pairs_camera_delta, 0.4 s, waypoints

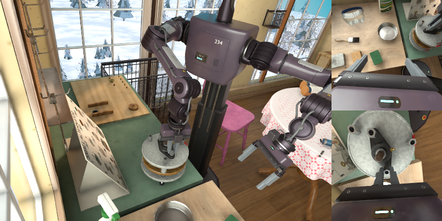R 27 159 940, -11 82 57, 96 -5 26, 16. L 285 203 774, -63 70 32, -24 -58 78, 110. Base. Camera 836, 11 -81 -57

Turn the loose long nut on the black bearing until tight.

R: position x=-1 y=+0 z=+1 rotation rx=-3.1 ry=+24.0 rz=+16.9 grip=+10 | L: position x=+0 y=+0 z=+1 | base forward=+0 left=+0 turn_left=+0.0
